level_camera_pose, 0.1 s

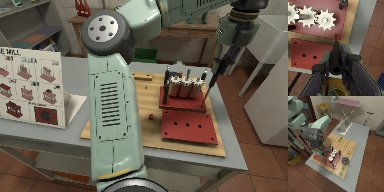R 255 259 396, 0 100 0, 100 0 4, 15. Base. Head -10 45. Camera 493, 0 70 71, 100 0 0
R564565349500600500600500504015 B500500500 E500500

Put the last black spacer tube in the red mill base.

R564574349500600500600500504010
